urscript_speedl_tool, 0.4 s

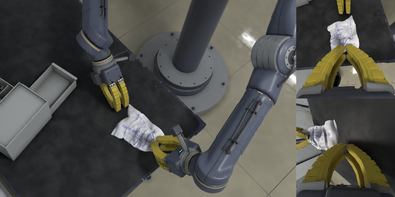R 48 1103 522, 37 76 -53, -44 65 62, 0. L 162 1073 385, -47 71 52, 74 0 67, 0. Camera 1115, 11 89 45, 99 -12 0

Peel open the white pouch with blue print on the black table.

speedl(in_tool([0.000, 0.000, 0.000, 0.00, 0.00, 0.00]), a=5) # right
rq_move(252) # right
speedl(in_tool([0.001, -0.001, 0.003, 0.00, 0.00, 0.00]), a=5) # left
rq_move(255) # left
